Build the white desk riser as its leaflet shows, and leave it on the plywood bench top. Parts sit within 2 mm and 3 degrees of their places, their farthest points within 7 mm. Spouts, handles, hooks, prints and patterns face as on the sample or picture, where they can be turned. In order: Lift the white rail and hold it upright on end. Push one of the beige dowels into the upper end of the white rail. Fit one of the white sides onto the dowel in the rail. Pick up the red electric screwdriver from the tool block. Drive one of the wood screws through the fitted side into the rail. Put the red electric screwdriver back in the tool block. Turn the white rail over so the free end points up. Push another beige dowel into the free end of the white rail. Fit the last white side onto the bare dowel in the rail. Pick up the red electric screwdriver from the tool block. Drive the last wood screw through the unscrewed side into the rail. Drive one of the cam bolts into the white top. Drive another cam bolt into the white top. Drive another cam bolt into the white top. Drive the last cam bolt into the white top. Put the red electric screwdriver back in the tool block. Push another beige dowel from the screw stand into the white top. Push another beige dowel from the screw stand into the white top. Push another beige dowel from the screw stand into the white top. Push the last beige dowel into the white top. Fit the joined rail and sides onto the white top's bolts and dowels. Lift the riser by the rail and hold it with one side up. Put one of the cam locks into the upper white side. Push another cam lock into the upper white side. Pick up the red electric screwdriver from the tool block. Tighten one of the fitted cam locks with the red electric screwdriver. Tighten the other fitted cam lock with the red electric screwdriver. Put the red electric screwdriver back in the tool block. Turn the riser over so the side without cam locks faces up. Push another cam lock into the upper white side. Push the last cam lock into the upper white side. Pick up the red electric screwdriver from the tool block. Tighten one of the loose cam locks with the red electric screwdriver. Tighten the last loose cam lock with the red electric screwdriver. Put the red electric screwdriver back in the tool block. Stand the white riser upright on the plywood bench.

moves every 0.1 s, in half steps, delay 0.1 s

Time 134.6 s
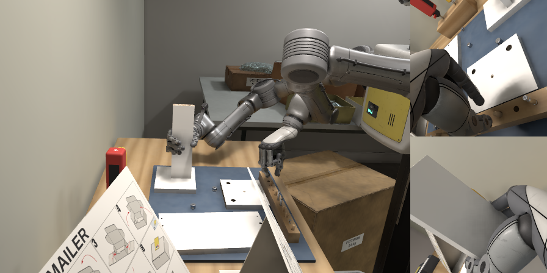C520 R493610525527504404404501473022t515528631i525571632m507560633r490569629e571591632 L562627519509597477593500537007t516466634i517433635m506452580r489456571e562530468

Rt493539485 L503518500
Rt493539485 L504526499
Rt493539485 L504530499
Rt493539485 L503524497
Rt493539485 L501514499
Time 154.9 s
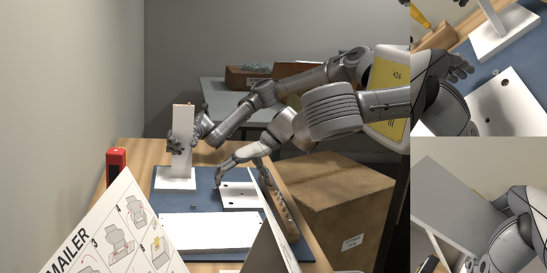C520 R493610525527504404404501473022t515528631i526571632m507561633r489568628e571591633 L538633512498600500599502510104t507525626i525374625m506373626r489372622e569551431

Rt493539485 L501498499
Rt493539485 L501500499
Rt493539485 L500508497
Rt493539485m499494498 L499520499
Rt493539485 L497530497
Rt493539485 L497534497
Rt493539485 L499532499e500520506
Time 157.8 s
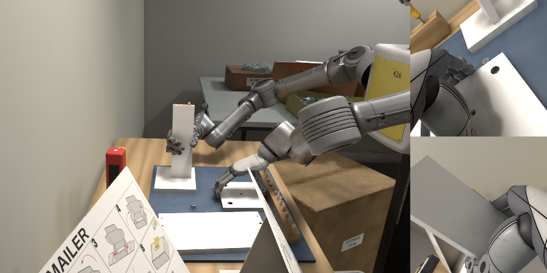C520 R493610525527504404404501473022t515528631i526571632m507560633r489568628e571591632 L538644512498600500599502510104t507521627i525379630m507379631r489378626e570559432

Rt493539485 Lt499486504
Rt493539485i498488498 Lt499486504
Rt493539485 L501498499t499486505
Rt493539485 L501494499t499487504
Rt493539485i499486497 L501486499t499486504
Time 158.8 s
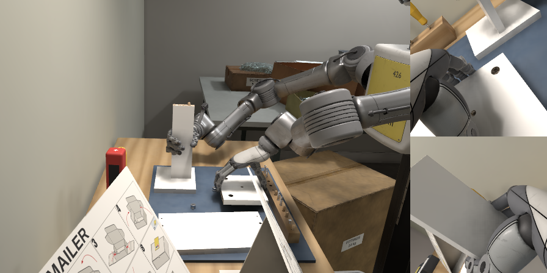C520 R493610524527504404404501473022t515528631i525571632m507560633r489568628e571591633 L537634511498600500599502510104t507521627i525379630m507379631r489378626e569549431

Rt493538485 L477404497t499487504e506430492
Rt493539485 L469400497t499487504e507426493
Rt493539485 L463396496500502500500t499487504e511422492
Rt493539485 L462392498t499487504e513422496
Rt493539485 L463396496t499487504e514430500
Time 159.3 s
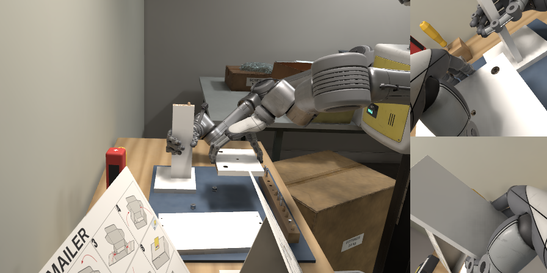C520 R493610525527503404404501473022t515528631i525571632m507560633r489568628e571591633 L530609511498600500600502509104t507521627i525379630m507379631r489378626e572530429

Rt493539485 L462394495t499487504e516434499
Rt493539485 L462396495t499487504e517436500
Rt493539485 L463396496t499487504e517440503
Rt493539485 L462396495t499487504m499505501e515446507
Rt493539485 L453408495499502501500t499487504e511458509
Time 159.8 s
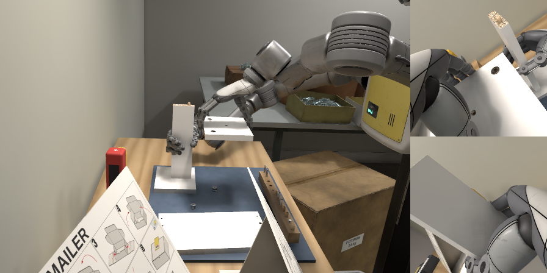C520 R493610524527504404404501473022t515528631i525571632m507560633r489568628e571591633 L521585510498600501600502509104t507521627i525379630m507379631r489378626e576516429

Rt493539485 L442424495t499487504e504472516
Rt493539485 L425452494t499487504e492490524
Rt493539485 L410476493t499487504i500508503
Rt493539485 L401492490t499487504
Rt493539485 L407498490t499487504
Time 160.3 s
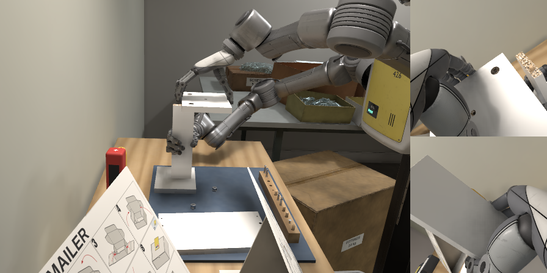C520 R493610525527504404404501473022t515528631i525571632m507560633r489568628e571591633 L501569509499600500600501508104t507521627i525379630m506379631r489378626e574511435

Rt493539485 L431500492t498487504
Rt493539485 L456500495t498487504r500501501
Rt493539485 L480500497500502503500t498487504
Rt493539485 Lt498487504m500505501r500502501
Rt493539485 Lt498487504
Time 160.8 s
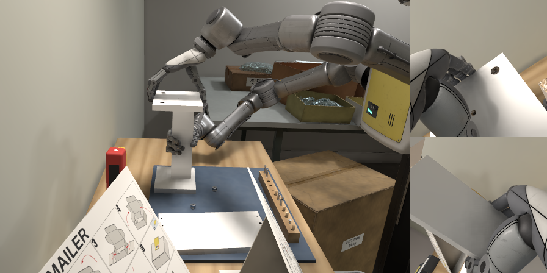C520 R493610525527504404404501473022t515528631i525571632m507560633r489568628e571591633 L487569508498600500600502507104t507521627i525379630m506379631r489378626e571514440

Rt493539485 Lt498487504r500502501
Rt493539485 Lt498487504
Rt493539485 Lt498487504
Rt493539485 Lt498487504r500502501
Rt493539485 Lt498487504
Rt493539485 Lt498486504
Rt493539485 L504498499501500499500t498486504r500503501
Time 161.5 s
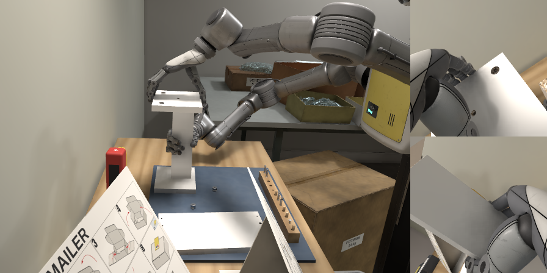C520 R493610525527504404404501473022t515528631i525571632m507560633r489568628e571591633 L487569508498600500600502507104t507521627i525379630m506380631r489379627e571515440

Rt493539485 Lt498486504
Rt493539485 Lt498487504
Rt493539485 L501496507t498487504e497496514
Rt493539485 L500498520t498487504
Rt493539485 L501500538t498486504
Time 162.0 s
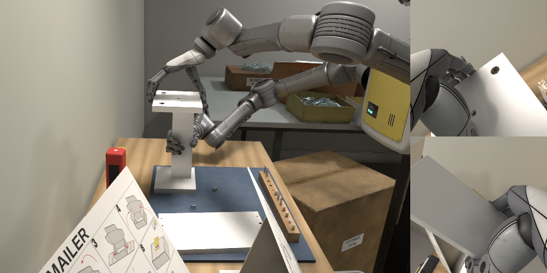C520 R493610525527504404404501473022t515528631i525571632m507560633r489568628e571591633 L487569510499600501600501507104t507521627i525379630m506380631r489379627e571514441

Rt493539485 L499502557497500500500t498486504m500505501
Rt493539485 L497502566t498486504
Rt493539485 L499502571t498486504
Rt493539485 L499502568500500500500t498487504e485506568
Rt493539485 L499504565t498486504r501502501
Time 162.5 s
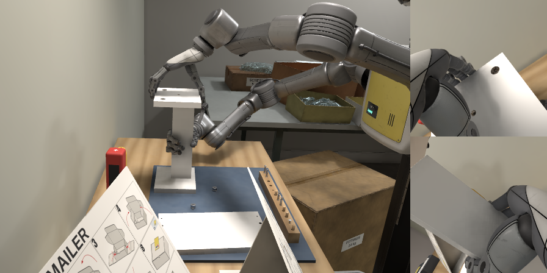C520 R493610525527504404404501473022t515528631i525571632m507560633r489568628e571591633 L486571527499600499600501507104t507521627i525379630m507379631r489379627e567515456

Rt493539485 L500508552t498486504
Rt493539485 L504514530500500500500t498486504
Rt493539485 L501514510t498487504i499508503r500503501
Rt493539485 L501514499t498487504
Rt493539485 L503512497t498487504
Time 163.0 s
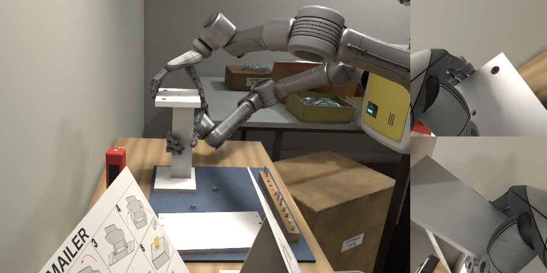C520 R493610525527504404404501473022t515528631i525571632m507560633r489568628e571591633 L485574534500600499600501507104t507521627i525379630m507379631r489379627e565517463

Rt493539485 L503508497t498486504
Rt493539485 L501504499t498486504
Rt493539485 L501502499t498486504
Rt493539485 Lt498486504
Rt493539485 Lt498486504
Rt493539485 Lt498486505
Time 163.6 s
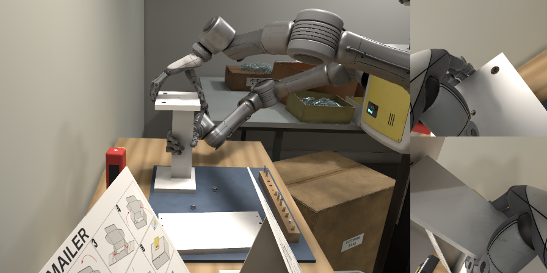C520 R493610525527504404404501473022t515528631i525571632m507560633r489568628e571591633 L485576534499600499600501507104t507522627i525379630m507380631r489379627e565519463

Rt493539485 Lt498486505
Rt493539485 Lt498486505r500502501
Rt493539485 L504502499t498479505i499510503m500507501r500503501
Rt493539485 L504504499t498478505i499511503
Rt493539485 L503506497t498478505
Rt493539485 L501510499t498479506i500512504m500508501
Rt493539485 L501514499t498479505
Rt493539485 L501516499t498479505
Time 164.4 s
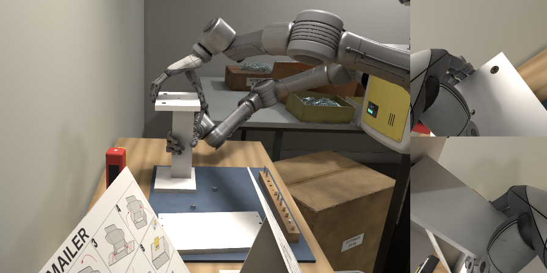C520 R493610525527504404404501473022t515528631i525571632m507560633r489568628e571591633 L486577534499600499600501507104t508521627i525379630m507380631r489379627e565519463

Rt493539485 L503518497t498479506
Rt493539485 L503518497t498479506
Rt493539485 Lt498479506
Rt493539485 L501514499t498479506
Rt493539485 Lt498478506
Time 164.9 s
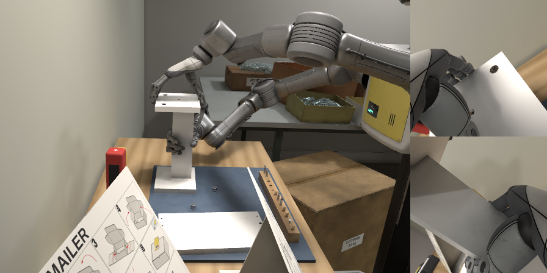C520 R493610525527504404404501473022t515528631i525571632m507560633r489568628e571591632 L486578534498600499600502507104t507522627i525379630m507380631r489379627e565520463

Rt493539485 Lt498478506r500503501
Rt493539485 Lt498478506
Rt493539485 L503510497t498478506
Rt493539485 L501506499t498478506
Rt493539485 L501502499500500500500t499489503i500506502m500504501r500501500
Rt493539485 L501500499t500501500i500499500m500500501r500499500
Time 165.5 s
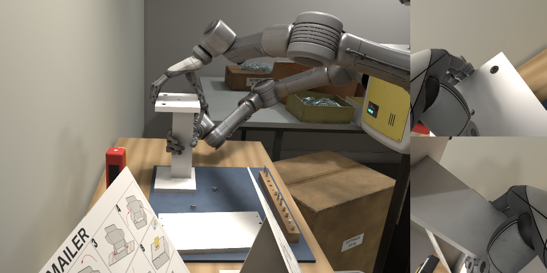C520 R493610525527504404404501473022t515528631i525571632m507560633r489568628e571591632 L486578535498600499600502508104t507521627i525379630m507380631r489379627e565520463

Rt493539485 L501498499m500499500
Rt493539485 Lt500501500i500500499m500500499r500499499
Rt493539485 L501488499t500501500i500500499m500499498r500499499e503492506
Rt493539485 L503470497t500501500i500499499r500498498
Rt493539485 L503456497t499506497i500494496m500495496r500495496
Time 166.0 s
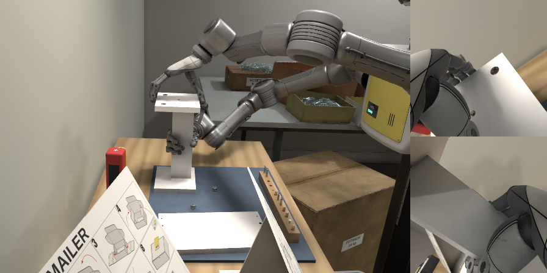C520 R493610525527504404404501473022t515528631i525571632m507560633r489568628e571591633 L485576534498600499600502508104t507524627i525377629m507378629r489377626e565518463

Rt493539485 L503456497t499507494i500492494m500491494r500492494
Rt493539485 L503470497t500504497r500493495
Rt493539485 L503484497t500503498
Rt493539485 L501494499t500504498
Rt493539485
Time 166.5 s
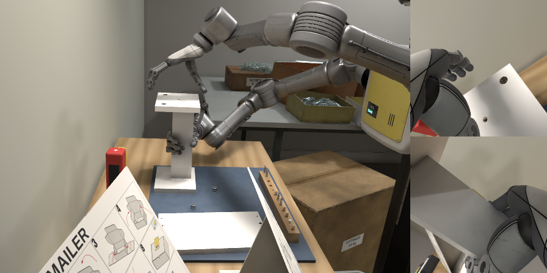C520 R493610525527504404404501473022t515528631i525571632m507560633r489568628e571591633 L485569534498600499600502508104t507527626i525369623m507369623r489369619e566515464

Rt493539485
Rt493539485 Lt500502499i500501501
Rt493539485 Lt500498501i500505505m500503502r499509503
Rt493539485 Lt501491505i500511509m500509506r498543505
Rt493539485 Lt502485507i501515510m500514510r499579479
Rt493539485 Lt502485506i501514507m500515509r501572455
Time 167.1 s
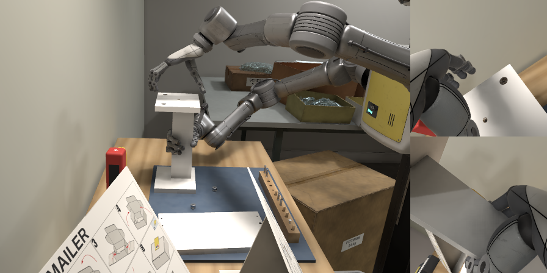C520 R493610525527504404404501473022t515528631i525571632m507560633r489568628e571591633 L485569535498600499600502508104t508519630i525379631m507377630r488418622e566515464

Rt493539485 Lr501539451
Rt493539485 Lr501509472
Rt493539485 Lr501501491
Rt493539485 Lr501500497
Rt493539485 L500498492t501494501i500506501m500504501
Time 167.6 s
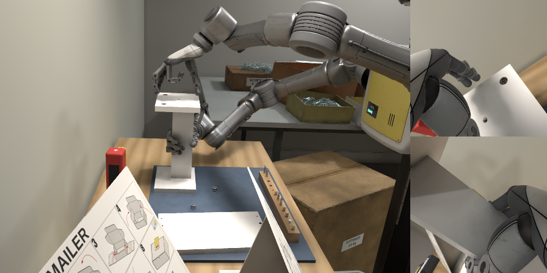C520 R493610525527504404404501473022t515528631i525571632m507560633r489568628e571591633 L485569535498600499600502508104t509510633i526388635m507387635r489457573e566515464

Rt493539485 L495498480t501490501i500510501m500508501
Rt493539485 L485500459503500500500t502488500i500511500m500510500
Rt493539485 L473500434503502500500t502489500i500510500m500511500
Rt493539485 L465500414503502500500t502490500i500510500m500511500e502512453
Rt493539485 L461498404504502499500t501495500i500505500m500510500e505512451
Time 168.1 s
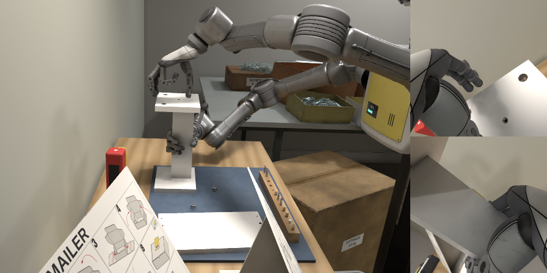C520 R493610525527504404404501473022t515528631i525571632m507560633r489568628e571591633 L480569522499600500600501506074t511493634i526404636m507402636r490457572e567517456

Rt493539485 L459498400506502500500t501496500i500504500m500505500e505514451
Rt493539485 L459500400t500499500i499500500m500500499
Rt493539485r500497500 L458502402503504500500t500493500i499504500m500502499r500500499
Rt493539485 L458508404503504500500t500499500i500501500m500502500r499500500
Rt493539485 L462520406503502500500t500495500i500502500m500503500
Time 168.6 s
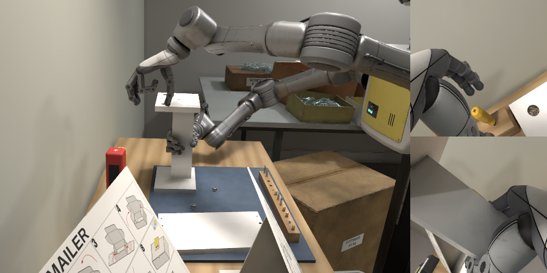C520 R493610525527504404404501473022t515528631i525571632m507560633r489569629e571591633 L468570498499600504600500504062t512487634i525409636m507408635r489457571e568521444

Rt493539485r500495499 L464532407504502501500t500502500i501500500m500501501
Rt493539485 L462540409506502500500e497536486
Rt493539485 L462546412r501500500
Rt493539485 L465544414503502500500
Rt493539485 L468542420503504500500t500501500
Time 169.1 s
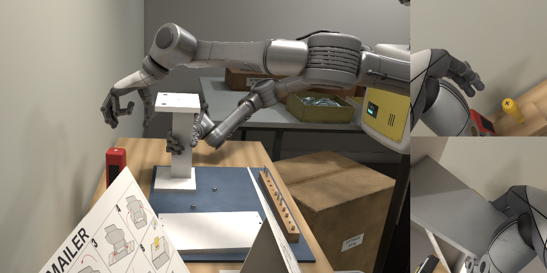C520 R493610525527504404404501473022t515528631i525571632m507560633r489569629e571591633 L459580477500600507600500502063t512489634i526409636m507409636r489457571e568527439

Rt493539485 L473534432
Rt493539485 L482524453501500501500
Rt493539485 L492512474
Rt493539485
Rt493539485
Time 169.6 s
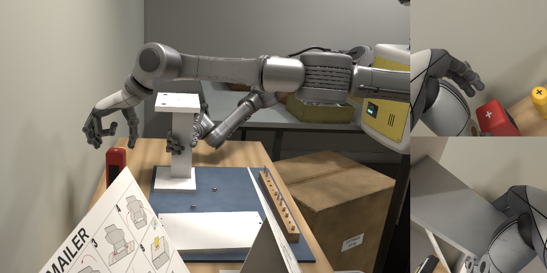C520 R493610524527504404404501473022t515528631i525571632m507560633r489569629e571591633 L453586464500600509600500500064t512489634i526409636m507409636r490457571e566536441

Rt493539485 L504498499
Rt493539485
Rt493539485
Rt493539485 L506504500
Rt493539485 L507514502499502501500
Rt493538485 L507532502497504503500
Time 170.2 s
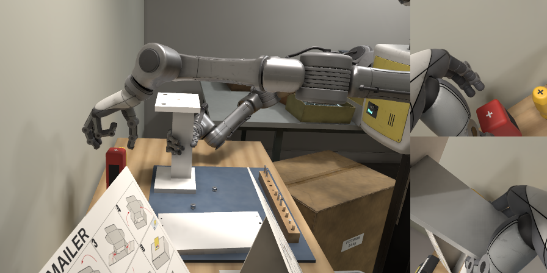C520 R493610525527504404404501473022t515528631i525571632m507560633r489569629e571591633 L453587464500600509600500501064t512489634i526409636m507409636r490457571e566537440

Rt493538485 L507550502
Rt493538485 L506566503
Rt493538485 L504574501e493542507
Rt493538485 L503570500500500503500e496536513
Rt493538485 L504558499e496536510
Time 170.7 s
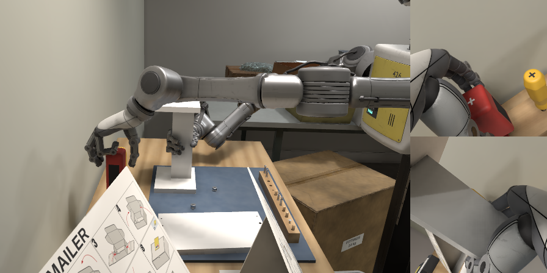C520 R493610525527504404404501473022t515528631i525571632m507560633r489569629e571591633 L453601464499600507600501499064t512489634i526409636m507409636r490457571e566543439

Rt493538485 L506544500
Rt493538485 L504528499
Rt493538485m499495498 L503512500
Rt493538485 L504504501
Rt493538485
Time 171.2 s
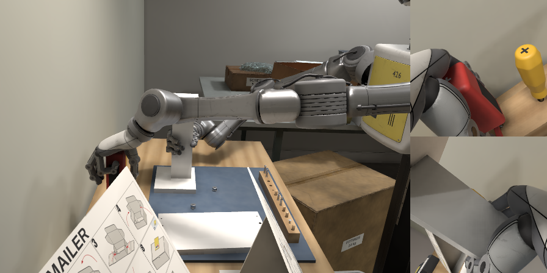C520 R493610525527504404404501473022t515528631i525571632m506560633r489569629e571591633 L453611464498600507600502499064t512489634i526409636m507409636r490457571e566549440

Rt493538485r500494498 L506500500
Rt493538485 Lt500498500i500501500m500502500
Rt493538485r500495499 Lt501495501i500505500m500505500
Rt493538485 Lm500505500
Rt493538485 Lt501496500i500505500m500506500
Rt493538485 Lt501496500i500505500m500506500
